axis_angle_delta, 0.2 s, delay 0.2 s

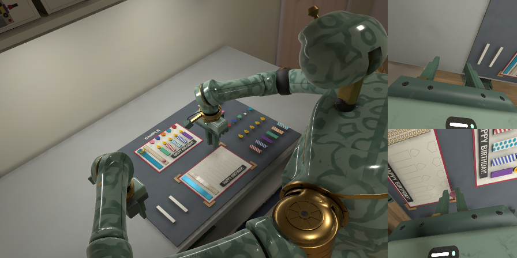R 479 -138 44, -1 -1 -100, 96 -27 0, 17. L 494 270 109, 0 0 -100, -26 -96 0, 60. Base. Camera 35 591 893, 43 -60 -67, -85 -51 -8

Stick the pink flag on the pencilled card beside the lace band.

right position: 0.6 7.9 -0.4; rotation: 0.76 -0.65 0.02 0.3; gripper: 0.0
left position: 0.0 0.0 0.0
base: 0.0 0.0 0.0
